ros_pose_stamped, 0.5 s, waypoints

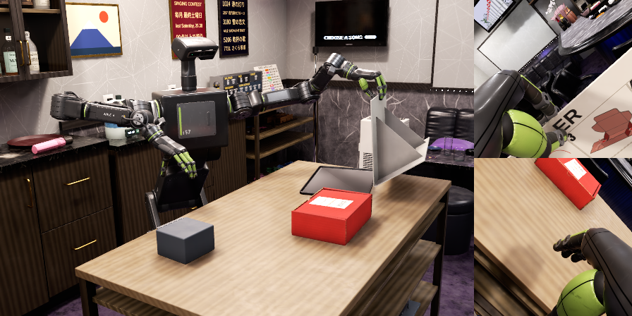R 415 -182 130, 6 5 -100, 70 71 8, 96, tips 15 -12 123, 21 106 124, 4 106 125, -13 106 122, -28 104 102. L 502 589 341, 37 30 -88, -74 -47 -48, 0, tips 16 -35 124, 21 -51 125, 4 -48 125, -12 -47 121, -28 -51 109. Base. Camera 1978 -638 592, -89 38 -25, 40 91 -3
right_pose: {position: {x: 0.4154, y: -0.1823, z: 0.1297}, orientation: {x: 0.378, y: 0.925, z: 0.034, w: 0.018}}
right_gripper: {position: 0.0960}
right_thumb: {thumb_x: 0.0148, thumb_y: -0.0123, thumb_z: 0.1229}
right_index: {index_x: 0.0214, index_y: 0.1060, index_z: 0.1241}
right_middle: {middle_x: 0.0039, middle_y: 0.1061, middle_z: 0.1255}
right_ring: {ring_x: -0.0125, ring_y: 0.1064, ring_z: 0.1217}
right_little: {little_x: -0.0280, little_y: 0.1044, little_z: 0.1022}
left_pose: {position: {x: 0.5019, y: 0.5889, z: 0.3408}, orientation: {x: -0.851, y: 0.462, z: -0.095, w: 0.229}}
left_gripper: {position: 0.0000}
left_thumb: {thumb_x: 0.0155, thumb_y: -0.0351, thumb_z: 0.1242}
left_index: {index_x: 0.0210, index_y: -0.0506, index_z: 0.1250}
left_middle: {middle_x: 0.0037, middle_y: -0.0475, middle_z: 0.1246}
left_ring: {ring_x: -0.0124, ring_y: -0.0468, ring_z: 0.1212}
left_little: {little_x: -0.0276, little_y: -0.0513, little_z: 0.1089}
base: {forward: 0.0000, left: 0.0000, turn_left: 0.000}

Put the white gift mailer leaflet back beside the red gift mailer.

right_pose: {position: {x: 0.4158, y: -0.1818, z: 0.1296}, orientation: {x: 0.379, y: 0.924, z: 0.039, w: 0.020}}
right_thumb: {thumb_x: 0.0149, thumb_y: -0.0123, thumb_z: 0.1229}
right_index: {index_x: 0.0215, index_y: 0.1050, index_z: 0.1244}
right_middle: {middle_x: 0.0039, middle_y: 0.1063, middle_z: 0.1254}
right_ring: {ring_x: -0.0125, ring_y: 0.1065, ring_z: 0.1216}
right_little: {little_x: -0.0280, little_y: 0.1040, little_z: 0.1024}
left_pose: {position: {x: 0.4686, y: 0.5381, z: 0.3408}, orientation: {x: -0.857, y: 0.463, z: -0.090, w: 0.210}}
left_thumb: {thumb_x: 0.0165, thumb_y: -0.0522, thumb_z: 0.1176}
left_index: {index_x: 0.0202, index_y: -0.0412, index_z: 0.1211}
left_middle: {middle_x: 0.0047, middle_y: -0.0404, middle_z: 0.1196}
left_ring: {ring_x: -0.0122, ring_y: -0.0455, ring_z: 0.1206}
left_little: {little_x: -0.0275, little_y: -0.0513, little_z: 0.1089}
base: {forward: 0.0000, left: -0.0003, turn_left: 0.000}
